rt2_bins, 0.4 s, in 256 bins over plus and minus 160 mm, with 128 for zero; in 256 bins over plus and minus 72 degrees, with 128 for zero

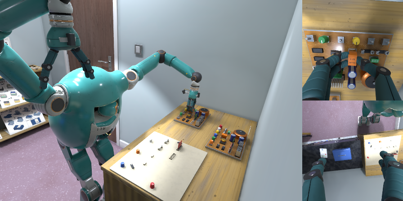R 330 -291 448, 0 0 -100, 0 100 0, 126, tips 0 -75 146, 12 74 147, -12 74 147. L 385 555 59, 0 0 -100, -7 100 0, 14, tips 0 15 145, 12 -16 146, -12 -16 146. Base. Camera 850 -575 624, -54 74 -40, 79 61 5

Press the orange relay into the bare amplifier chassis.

0 128 128 128 128 128 128 0 128 128 128 128 128 128 128 128 128 128 128 121 125 128 129 255 128 128 128 128 128 128 128 128 128 128 128 128
